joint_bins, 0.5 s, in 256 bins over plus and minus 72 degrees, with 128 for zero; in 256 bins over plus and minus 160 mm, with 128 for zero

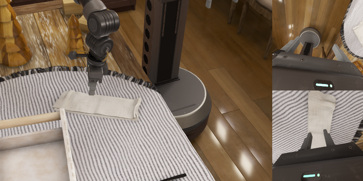R joints 113 66 -126 85 -82 2 32, 456 -617 97, -5 -17 -98, -97 26 0, 39. L joints 142 -15 -115 79 -58 56 -170, 448 -90 352, 0 0 -100, 0 -100 0, 110. Torso joints 651. Camera 1446 -900 1037, -66 31 -68, 40 92 3

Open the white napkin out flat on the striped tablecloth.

125 114 124 116 130 139 153 90 128 128 128 128 128 128 128 255 127
